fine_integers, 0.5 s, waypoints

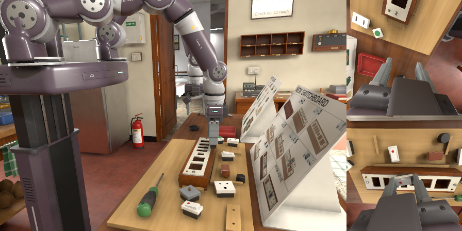R 487 51 104, -2 4 -100, 19 -98 -4, 43. L 394 275 142, 0 0 -100, -99 -15 0, 59. Base. Camera 551 -662 363, -26 93 -24, 96 26 -3
48681,5139,10357,-30860,-2904,309,4263,39351,27482,14190,-23830,20458,21,5874,0,0,0

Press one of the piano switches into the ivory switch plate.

46264,7178,10957,-25851,-16601,-101,3268,39380,27497,14207,-23883,20455,88,5873,-8,7,1
